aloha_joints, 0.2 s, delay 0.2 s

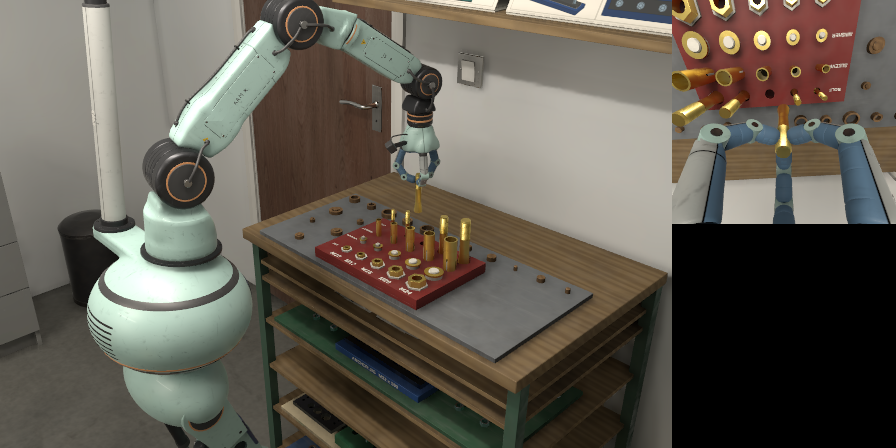R joints 13 34 85 2 55 -71, 548 -129 1009, 1 1 -100, 55 83 1, 10, tips 0 -14 131, 11 6 132, -11 6 132. Torso joints 310. Base. Camera -628 -1214 1681, 58 69 -44, 76 -65 -3
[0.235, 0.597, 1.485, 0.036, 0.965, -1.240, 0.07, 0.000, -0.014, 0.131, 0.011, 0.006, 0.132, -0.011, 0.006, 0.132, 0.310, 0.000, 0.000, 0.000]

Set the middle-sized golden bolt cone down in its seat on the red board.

[0.286, 0.674, 1.519, 0.040, 0.854, -1.356, 0.00, 0.000, -0.005, 0.126, -0.002, -0.002, 0.122, 0.002, -0.001, 0.122, 0.310, 0.000, 0.000, 0.000]
